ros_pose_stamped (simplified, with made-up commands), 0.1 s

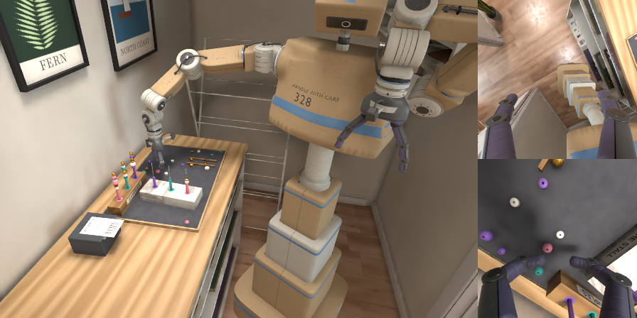R 356 -575 65, -1 1 -100, 36 93 0, 35, tips 0 -26 130, 0 25 130. L 333 236 457, 0 0 -100, 0 -100 0, 126, tips 0 75 146, 0 -74 147. Base. Camera 978 363 806, -66 -52 -54, -64 77 4
right_pose: {position: {x: 0.3561, y: -0.5752, z: 0.0646}, orientation: {x: -0.185, y: -0.983, z: -0.002, w: 0.003}}
right_gripper: {position: 0.0345}
right_thumb: {thumb_x: 0.0000, thumb_y: -0.0259, thumb_z: 0.1299}
right_index: {index_x: 0.0000, index_y: 0.0252, index_z: 0.1303}
left_pose: {position: {x: 0.3331, y: 0.2360, z: 0.4567}, orientation: {x: -1.000, y: 0.000, z: 0.001, w: 0.000}}
left_gripper: {position: 0.1261}
left_thumb: {thumb_x: 0.0000, thumb_y: 0.0745, thumb_z: 0.1460}
left_index: {index_x: 0.0000, index_y: -0.0740, index_z: 0.1466}
base: {forward: 0.0000, left: 0.0000, turn_left: 0.000}

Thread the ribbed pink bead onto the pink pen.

right_pose: {position: {x: 0.3541, y: -0.5961, z: 0.0418}, orientation: {x: -0.184, y: -0.983, z: 0.000, w: -0.001}}
right_thumb: {thumb_x: 0.0000, thumb_y: -0.0258, thumb_z: 0.1299}
right_index: {index_x: 0.0000, index_y: 0.0253, index_z: 0.1303}
left_pose: {position: {x: 0.3335, y: 0.2364, z: 0.4564}, orientation: {x: -1.000, y: 0.000, z: 0.001, w: 0.000}}
base: {forward: -0.0002, left: -0.0001, turn_left: 0.000}
